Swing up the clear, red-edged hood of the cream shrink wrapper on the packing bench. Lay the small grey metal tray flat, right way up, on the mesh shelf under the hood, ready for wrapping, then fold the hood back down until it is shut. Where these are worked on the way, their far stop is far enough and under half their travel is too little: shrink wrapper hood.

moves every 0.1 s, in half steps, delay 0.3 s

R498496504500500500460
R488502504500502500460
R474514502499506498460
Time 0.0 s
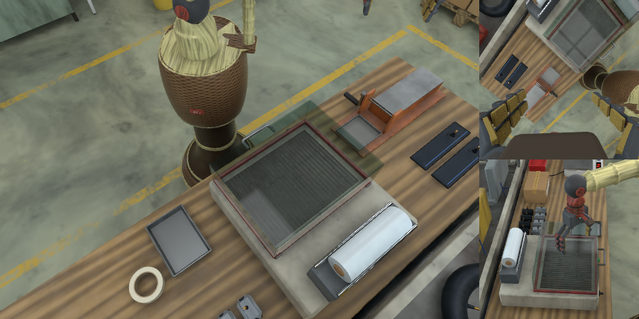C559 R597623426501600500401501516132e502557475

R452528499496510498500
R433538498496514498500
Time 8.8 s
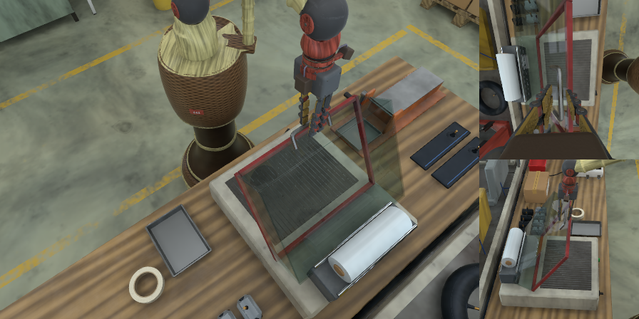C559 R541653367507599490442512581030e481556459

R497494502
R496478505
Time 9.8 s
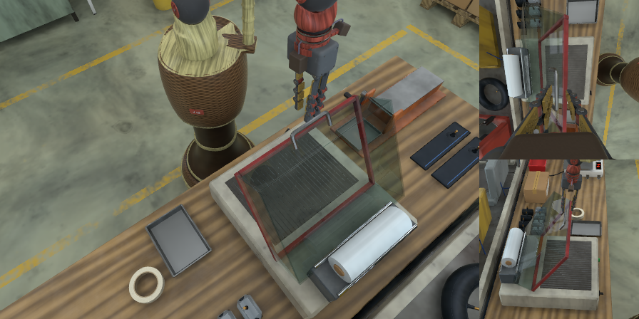C559 R532639370506599490436512576028e474551466

R398538511500464510500
R405548504498462511500
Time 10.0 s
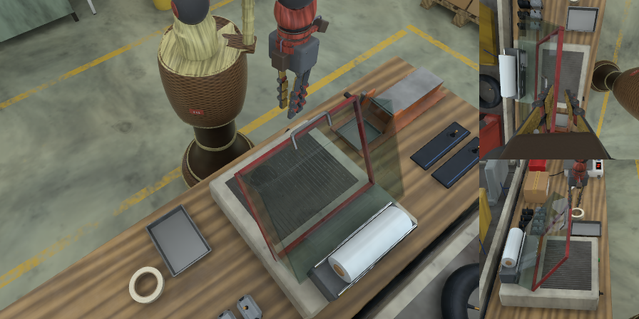C559 R521641372505599490427511567024e470550470

R410556497498462511500
R416564491501462512500
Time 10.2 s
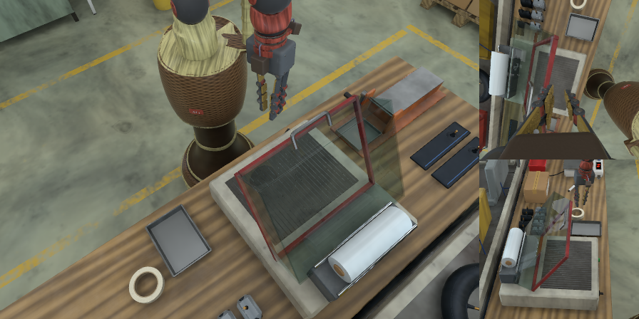C559 R510645373503599490418508557024e467549472

R421568485500464510500
R427576480500464510500
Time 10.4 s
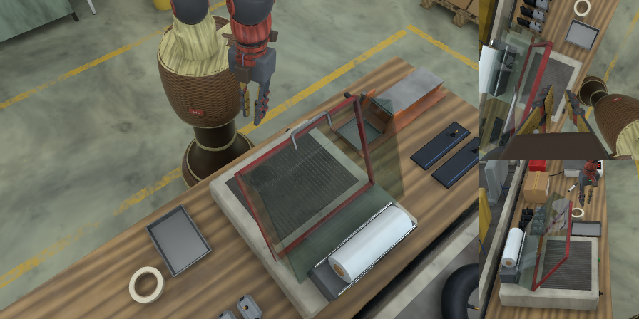C559 R500651372501599490411505545024e465549472

R432582479500464510500
R438588474500464510500
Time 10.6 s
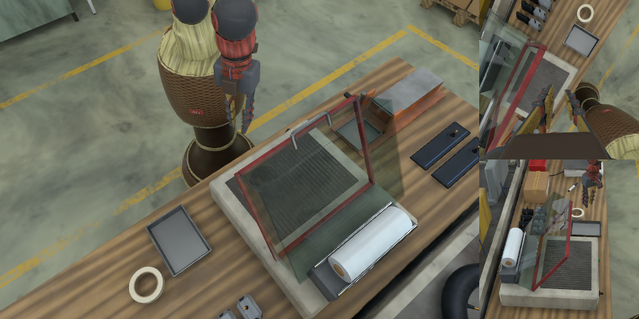C559 R492659370499599490405502532024e464550470

R443588468500464510500
R449590466500466510500
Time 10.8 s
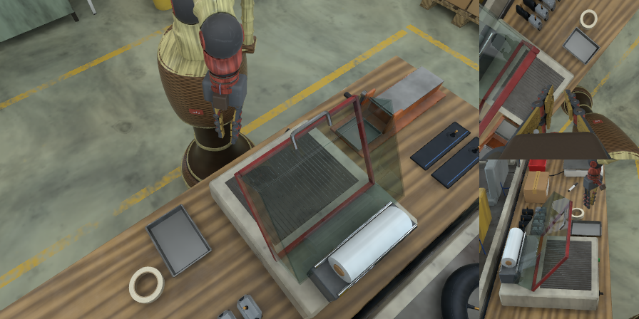C559 R483670366497599490401498516024e463552465

R455592464500468510500
R455594464500468510500
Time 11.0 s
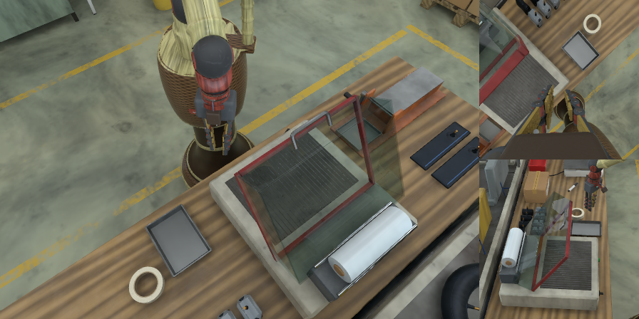C559 R479678364495599490400495506024e463555459

R455594464502468509500
R457592462502468509500
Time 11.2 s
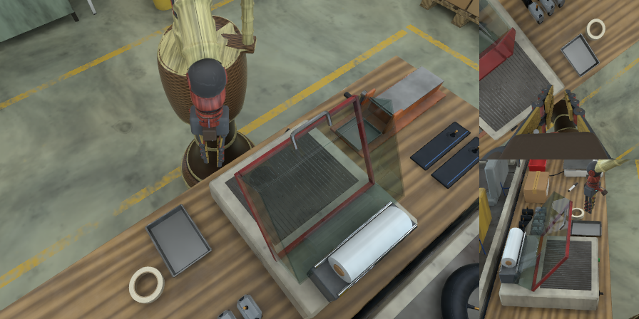C559 R474688359493599490401492494024e463559451

R458594464500468507500
R460596467500470507500
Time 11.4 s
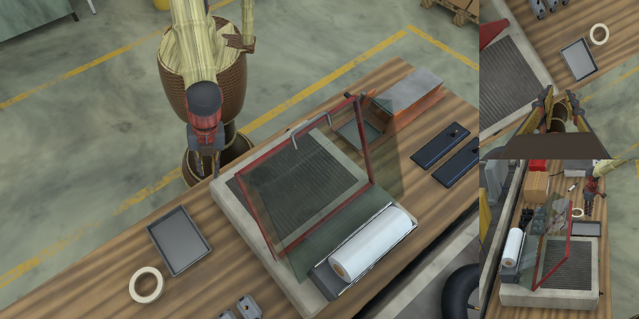C559 R468701354490599491403488479024e463564443

R462598469500472507500
R467600470500474507500
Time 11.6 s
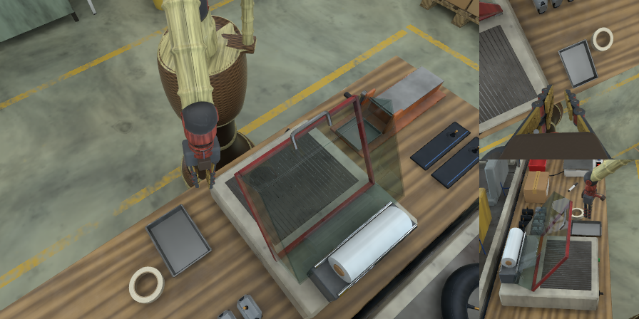C559 R463711350489599490406486467024e462570435

R471602474500478507500
R474604479499482506500
